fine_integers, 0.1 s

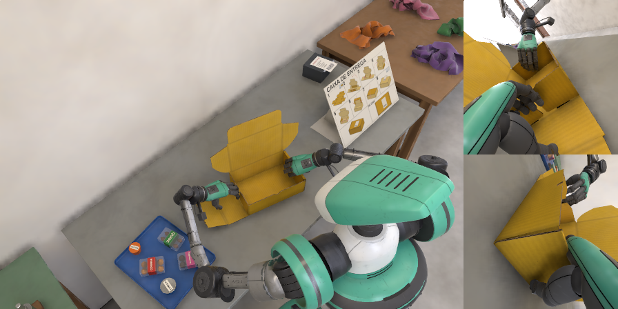R 524 -94 25, 54 9 -84, 5 99 14, 5, tips 16 35 124, 21 55 124, 4 57 124, -12 58 122, -27 61 109. L 514 208 50, 1 -31 -95, 1 95 -31, 63, tips 15 -8 124, 21 -86 125, 4 -86 125, -13 -86 122, -27 -85 110. Base. Camera -263 486 1378, 58 -23 -78, -46 -89 -7
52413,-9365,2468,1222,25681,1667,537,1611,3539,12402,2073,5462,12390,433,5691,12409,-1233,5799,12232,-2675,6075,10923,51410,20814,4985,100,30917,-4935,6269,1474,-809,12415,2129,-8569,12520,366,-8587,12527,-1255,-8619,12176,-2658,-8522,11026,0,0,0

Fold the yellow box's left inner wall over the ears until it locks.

52330,-9480,1760,1167,25528,1652,0,1679,5052,11876,2031,4783,12118,440,5461,12318,-1193,5443,12107,-2652,6009,10910,51772,24384,6837,104,30904,-5131,6261,1480,-816,12417,2130,-8589,12520,363,-8604,12530,-1257,-8638,12177,-2744,-8883,10889,-7,-7,-4
